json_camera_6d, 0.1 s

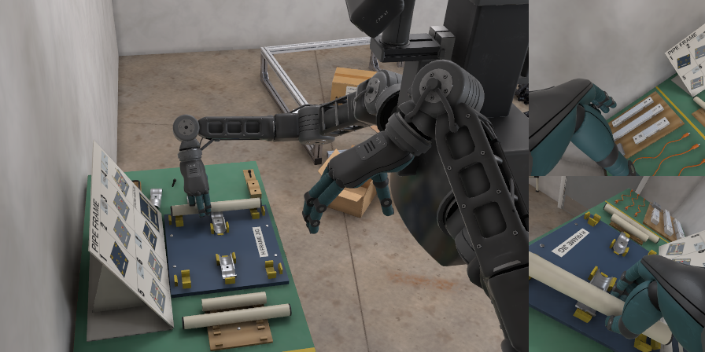R -166 87 1672, 5 80 59, 18 58 -80, 21, tips 15 30 124, 23 65 125, 6 66 125, -10 43 55. L 124 53 888, -3 82 58, 99 -7 15, 96, tips 15 12 123, 21 -106 124, 4 -106 125, -13 -107 122. Base. Camera 1848, 2 -82 -58
{"right": {"position": [-0.166, 0.087, 1.672], "rotation": [0.981, -0.153, 0.117, 0.185, 0.578, -0.795], "gripper": 0.021, "thumb": [0.015, 0.030, 0.124], "index": [0.023, 0.065, 0.125], "middle": [0.006, 0.066, 0.125], "ring": [-0.010, 0.043, 0.055]}, "left": {"position": [0.124, 0.053, 0.888], "rotation": [-0.167, -0.574, 0.802, 0.986, -0.075, 0.151], "gripper": 0.096, "thumb": [0.015, 0.012, 0.123], "index": [0.021, -0.106, 0.124], "middle": [0.004, -0.106, 0.125], "ring": [-0.013, -0.107, 0.122]}, "base": [0.000, 0.000, 0.000]}

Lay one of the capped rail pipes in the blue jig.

{"right": {"position": [-0.166, 0.096, 1.679], "rotation": [0.981, -0.153, 0.118, 0.185, 0.578, -0.794], "gripper": 0.005, "thumb": [0.018, 0.058, 0.113], "index": [0.022, 0.049, 0.119], "middle": [0.005, 0.053, 0.120], "ring": [-0.010, 0.043, 0.055]}, "left": {"position": [0.124, 0.053, 0.888], "rotation": [-0.167, -0.574, 0.802, 0.986, -0.075, 0.151], "gripper": 0.096, "thumb": [0.015, 0.012, 0.123], "index": [0.021, -0.106, 0.124], "middle": [0.004, -0.106, 0.125], "ring": [-0.013, -0.107, 0.122]}, "base": [0.000, 0.000, 0.000]}
